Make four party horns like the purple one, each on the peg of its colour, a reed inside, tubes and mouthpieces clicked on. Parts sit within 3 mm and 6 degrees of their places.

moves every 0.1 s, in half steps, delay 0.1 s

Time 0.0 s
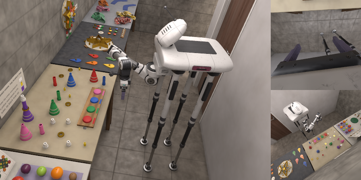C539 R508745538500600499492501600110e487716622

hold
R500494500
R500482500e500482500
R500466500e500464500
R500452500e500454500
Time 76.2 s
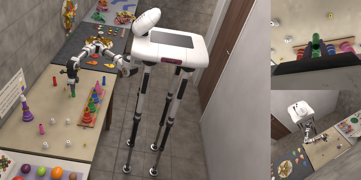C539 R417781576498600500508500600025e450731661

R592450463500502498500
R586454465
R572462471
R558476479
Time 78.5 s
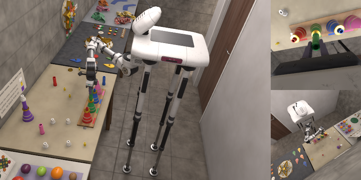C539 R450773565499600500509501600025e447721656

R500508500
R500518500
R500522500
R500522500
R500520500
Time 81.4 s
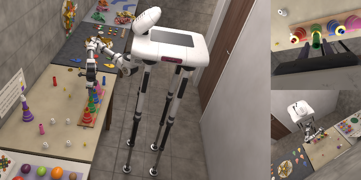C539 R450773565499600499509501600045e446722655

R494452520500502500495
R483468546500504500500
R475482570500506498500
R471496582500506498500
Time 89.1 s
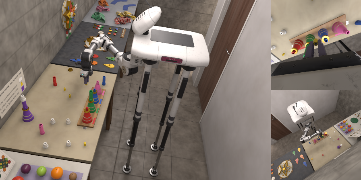C539 R440766582499600501529500596014e459720670

R523478434
R521488452
R518500472
R518508488
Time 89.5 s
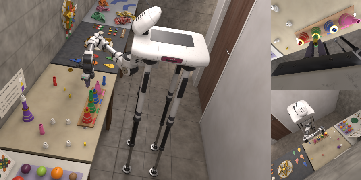C539 R445761567499600500527500596014e450713657

hold
R504502500
hold
hold
hold
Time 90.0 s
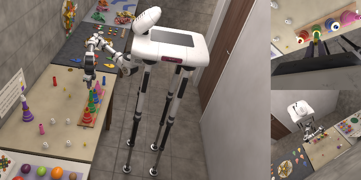C539 R448762566499600500527501596014e449713656

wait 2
R510506498
R518512496
R516516496
R508516498
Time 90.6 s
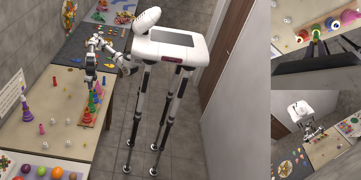C539 R450763565499600500527501596014e449713656

R504514500500500498500
R500512500
hold
R500502500
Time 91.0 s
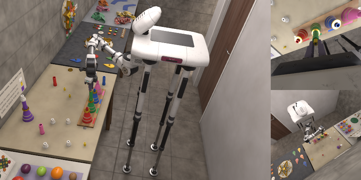C539 R451766565500600500527500596014e448715656

hold
hold
R500508500
R500514500500500500522
R500512500
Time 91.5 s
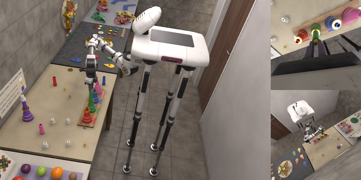C539 R451767565499600500527500596014e448715656

R500508500500500500528
hold
hold
hold
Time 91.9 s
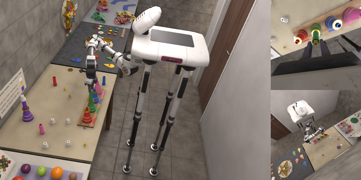C539 R451769565499600500527500596034e448716656

hold
R500500500
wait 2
R500480500500500500508
R496464504
R478468518
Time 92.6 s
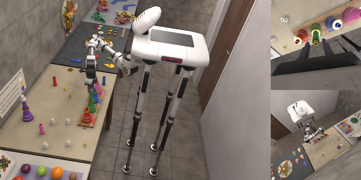C539 R451767565499600500527501596042e448715656

R458486533500498500500
R435504549
R421518559500498500500
R415526565
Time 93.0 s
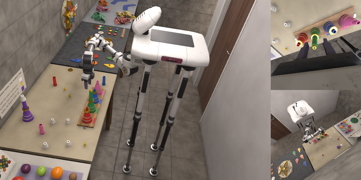C539 R442764572499600500526501596050e452717661

R415528567
R415528565500498502500
R417528565
R417530565502498502500
